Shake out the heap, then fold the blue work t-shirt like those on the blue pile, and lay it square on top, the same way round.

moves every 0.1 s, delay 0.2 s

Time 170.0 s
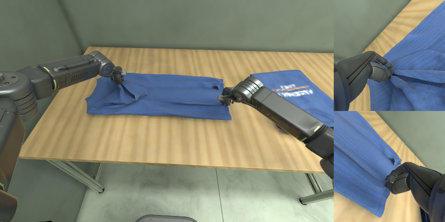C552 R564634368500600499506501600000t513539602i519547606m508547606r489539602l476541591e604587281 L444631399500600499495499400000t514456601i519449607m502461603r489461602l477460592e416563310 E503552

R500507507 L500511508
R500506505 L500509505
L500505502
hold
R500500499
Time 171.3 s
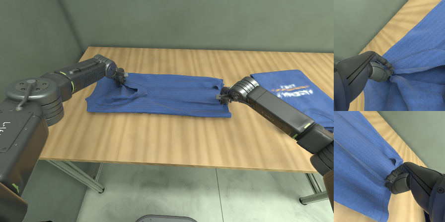C552 R564638373500600500506500600000t513539602i519547606m508547606r489539602l476541591e601588283 L444637405500600500495500400000t514456601i519449607m502461603r489461602l477460592e426569312 E503552

R500500500 L500500498
R500501501t505528482i497478489m496487493r500502500l500501501 L500502499t504475482i496528487m502505497r500499500l500499500
R500501502t501510494i498491495m496495496r500508500l499508501 L501502500t501493496i497515494m501497500r500493500l499493501
R500501503t500486502i499509499m498510499r499517501l500518501 L500501501t499517503i498497498m500485502r499481502l499484501
R500499505t501480503i499513500m501513500r499518501l500517500 L500499503t498525504i498490499m500483502r500484500l500481500
R500498508t501477503i500514500m501514500r501511500l501510500 L499498505t498530504i498491498m500481502l501487499
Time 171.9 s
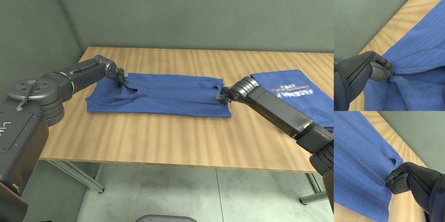C552 R564638373500600500506500600000t511539601i518547606m503547605r489544602l476545592e600588284 L444638405500600500495500400000t514456601i519448607m504460603r489457602l476456592e427570312 E503552

R500494510t500488501i500507500m500506500r501506499l501506499 L500494505t498518501i500493499m500488500r501493499l501493499
R501489510t500499500i500499500m500499500r501501499l501501499 L499489504t500501500i500503499m500499500r500499499l501501500
R503479508t500499500i500501500m500501500r500504500l501504499 L499480500t500501500i500499500m500498500r500495500l500497500
R504470506t500498500i500502500m500502500r500504500l500504500 L500471495t500501500i500497500m500497500r500495500l500495500
R506461504t500496500i500504500m500504500r500505500l500505500 L504462487t500504500i500495500m500495500r500494500l500494500
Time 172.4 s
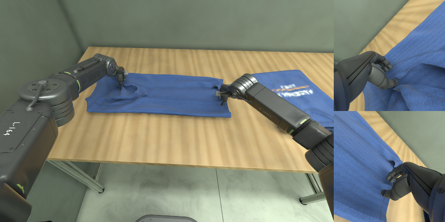C552 R564637377500600499506501600029t513518604i518560605m504560605r490559602l477560592e598587286 L444636408500600500494500400030t512483604i518440605m503440605r489442602l477440592e431570313 E503552

R507458502t500498500m500502500r500502500 L509458479t500502500i500498500m500498500r500498500l500497500e463465493
R507459500t500496500i500504500m500504500r500503500l500504500 L514460472t500504500i500496500m500497500r500497500l500497500
R506465499m500503500 L516466470t500503500
R504477498r500502500 L513478476
Lr500499500
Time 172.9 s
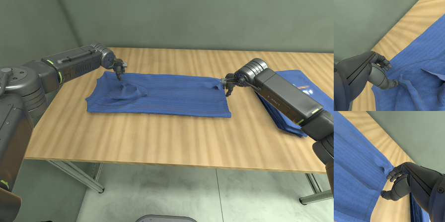C552 R567621379500600500506500600037t512515604i518564605m504565605r490564602l477567592e601580288 L447621402499600501495501400037t512486604i517436605m503436605r489436602l477434592e416557310 E503552

L503496494
hold
hold
hold
hold
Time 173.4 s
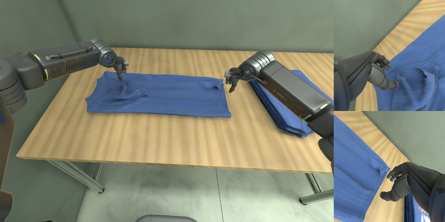C552 R568617379500600500506500600040t512513604i518566605m504566605r490566602l477568592e602579288 L449617398500600500495500400040t512487604i517434605m503435605r489434602l477433592e413554309 E503552

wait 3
L501502495t500498500i500501500m500501500r500501500
R500499499 L502504492t500493500i500506500m500506500r500507500l500506500
L503509487t500488500i500512500m500512500r500512500l500511500
L504512483t500489500i500511500m500511500l500511500
L505517481t501495499i500502500m500501500r500504500l500505500
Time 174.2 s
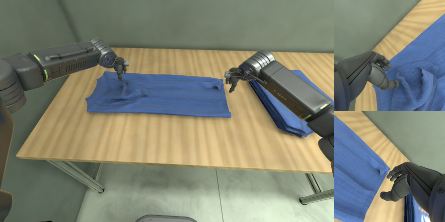C552 R568617379500600500506500600040t512513604i518566605m504566605r490566602l477568592e602579288 L450618397500600500495500400036t512485605i517436605m503436605r489436602l477434592e413554309 E503552

L506520480499500499500t502481494i500508498m500504499r500502500l501503500
L504522481t500499500i500502500m500502500
L504524483t501491497i500507498m500505499
L503525485t499507502i500498501m500501500e499508498
L502527487t500495499i500502500m500502500
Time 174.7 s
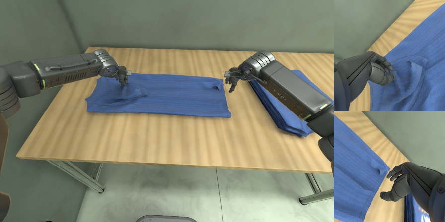C552 R568617379500600500506500600040t512513604i518566605m504566605r490566602l477568592e602579288 L452625390500600500495500400006t514467602i518449604m503447605r489446602l477445592e409557307 E503552

L502526490t501486495i500507498m500504499
L502524494t500505502i500499501m500499501
L502519498t499510503
L502514501m500497501
L502509502
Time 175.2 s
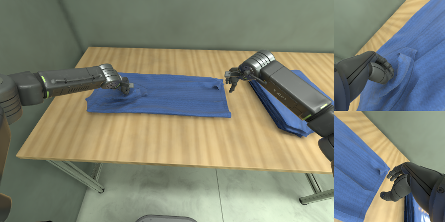C552 R568617379500600500506500600040t512513604i518566605m504566605r490566602l477568592e602579288 L453636385500600499495499400000t513462601i518452604m503450604r489446602l477445592e409561306 E503552

L502504503t500503501
L504501506
L506500509t500502500i500499500
L508501513
L508500515
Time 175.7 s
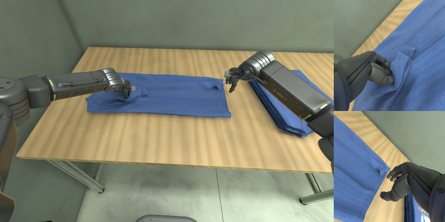C552 R568617379500600500506500600040t512513604i518566605m504566605r490566602l477568592e602579288 L454639387500600499495499400013t512474605i518448605m503448605r489447602l477445592e412564308 E503552

L509500515t501500500
L509500515m500499501
L508500514i500498500m500498501
L508498512
L506492509t501499500
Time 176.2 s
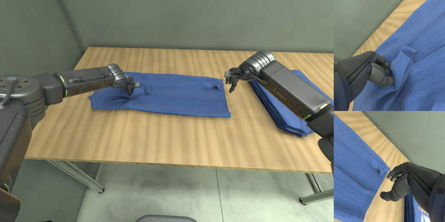C552 R568617379500600500506500600040t512513604i518566605m504566605r490566602l477568592e601579288 L457640393500600499495499400014t512475605i517448605m503448605r489447602l477445592e419565311 E503552

L505484506
L505472502m500499500e501484504
L506462498i500501500m500501499
L508456493
L511455489m500501500
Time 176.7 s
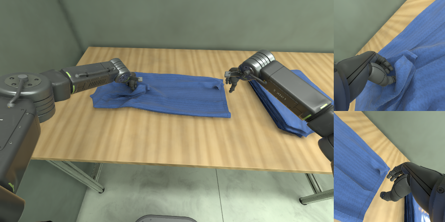C552 R568617379500600500506500600040t512513604i518566605m504566605r490566602l477568592e602579288 L460636397501600499495499400015t513474605i517446605m503446606r489447602l477445592e423564312 E503552

L513461486
L513470485
L509481489
hold
hold
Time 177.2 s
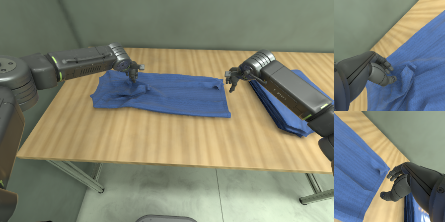C552 R568617379500600500506500600040t512513604i518566605m504566605r490566602l477568592e602579288 L464619393500600500495500400014t513474605i517447605m503448605r489447602l477445592e418554311 E503552

L500499498
hold
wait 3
L498501495
L495504491
L491507486
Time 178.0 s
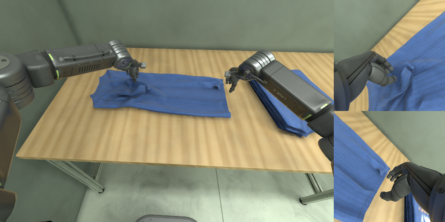C552 R568617379500600500506500600040t512513604i518566605m504566605r490566602l477568592e602579288 L465617392500600499495499400014t513474605i517447605m503448605r489447602l477445592e417553311 E503552

L487510482
L486514479e483501491
L485517477
L486520477
L487521478500500500500
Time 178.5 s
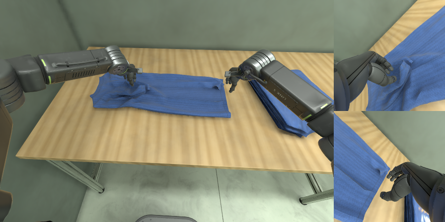C552 R568617379500600500506500600040t512513604i518566605m504566605r490566602l477568592e602579288 L462620387500600500495500400014t513474605i517447605m503448605r489447602l477445592e412554308 E503552

L489523480
L490524481
L491524484
L493523486
L495520489
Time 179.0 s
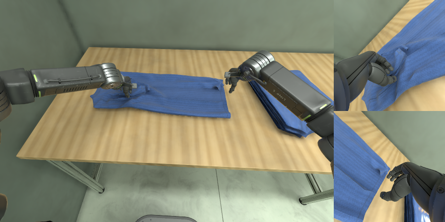C552 R568618379500600500506500600040t512513604i518566605m504566605r490566602l477568592e602579288 L456631378500600500495500400014t513474605i517447605m503448605r489447602l477445592e405558304 E503552

L496516492
L498509495
hold
hold
hold
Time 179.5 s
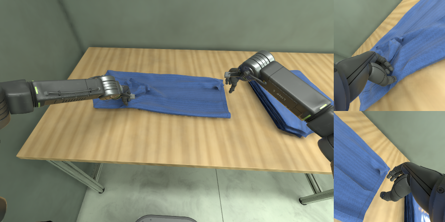C552 R568618379500600500506500600040t512513604i518566605m504566605r490566602l477568592e602579288 L454638374500600500495500400014t513474605i517447605m503448605r489447602l477445592e404562303 E503552

hold
hold
hold
L500500500
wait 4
L500501499
L500504499501500501500
L500506498
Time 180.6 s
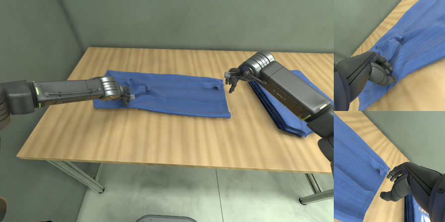C552 R568618379500600500506500600040t512513604i518566605m504566605r490566602l477568592e602579288 L454638375500600500495500400014t513474605i517447605m503448605r489447602l477445592e404562303 E503552

L500507498
L499506499
L499506499
Le504501503
L500499499t499500500
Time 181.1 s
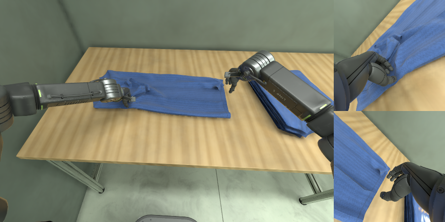C552 R568618379500600500506500600040t512513604i518566605m504566605r490566602l477568592e601579288 L455641375500600501495501400014t513474605i517447605m503448605r489447602l477445592e404563303 E503552

Lm500499500
hold
hold
hold
hold
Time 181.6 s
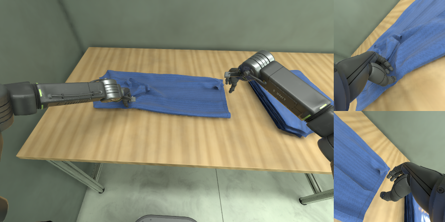C552 R568618379500600500506500600040t512513604i518566605m504566605r490566602l477568592e601579288 L455641375500600501495501400014t512474605i517448605m503448605r489447602l477445592e405563303 E503552

Li500499501
L498500497
L497500494
L495501491m500499501
L495501490
L495500489i500500499
L495501490
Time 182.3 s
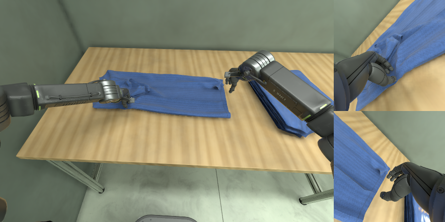C552 R568618379500600500506500600040t512513604i518566605m504566605r490566602l477568592e601579288 L454641373500600501495501400015t512474604i518447606m503447606r489447602l477445592e403563302 E503552

L495501489m500501500
L495501490499500499500
L495501489
L495501490t501500500i501501500
L496501491m500501499
